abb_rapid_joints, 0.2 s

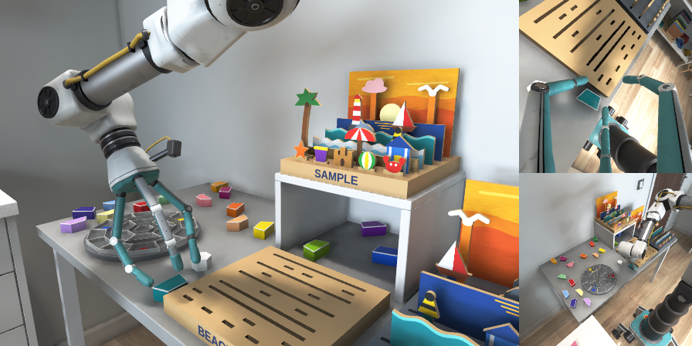R joints 77 12 -120 117 72 -102 -81, 366 -93 66, 7 -57 -82, -97 -22 8, 78, tips 0 -45 200, 39 22 200, -39 22 200. Torso joints 496. Base. Camera 110 -581 346, 65 72 -24, 74 -67 -2
MoveAbsJ [76.8,12.3,-120.1,117.1,71.6,-102.0,-81.1], vmax, fine, tool0;
g_MoveTo 78.0;
Set_thumb [0.0,-45.4,199.6];
Set_index [39.4,22.5,199.6];
Set_middle [-39.4,22.5,199.6];
Set_torso [495.8];
Set_base [0.0,0.0,0.0];

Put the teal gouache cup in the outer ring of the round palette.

MoveAbsJ [76.9,12.1,-120.3,116.9,71.7,-102.0,-82.1], vmax, fine, tool0;
g_MoveTo 78.3;
Set_thumb [0.0,-44.9,199.6];
Set_index [38.8,22.6,199.6];
Set_middle [-38.8,22.6,199.6];
Set_base [0.1,-0.2,0.0];
